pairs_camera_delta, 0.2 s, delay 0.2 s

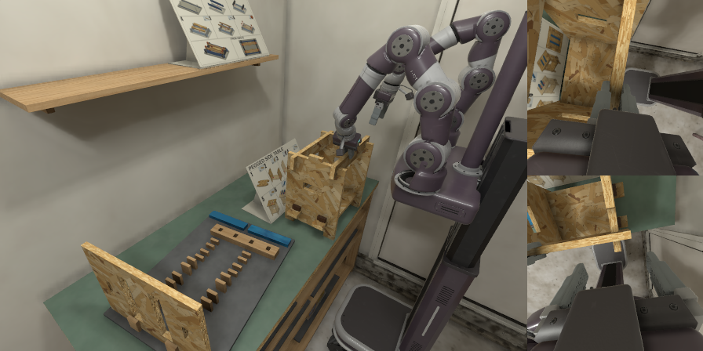R 488 -246 1162, -13 79 60, 60 -42 68, 94. L 346 -89 1103, 31 51 81, 79 34 -51, 18. Base. Camera 1678, 0 -85 -52

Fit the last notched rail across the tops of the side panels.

R: position x=+0 y=+0 z=+0 | L: position x=+0 y=+9 z=+5 rotation rx=+0.1 ry=+0.0 rz=+0.0 grip=-17
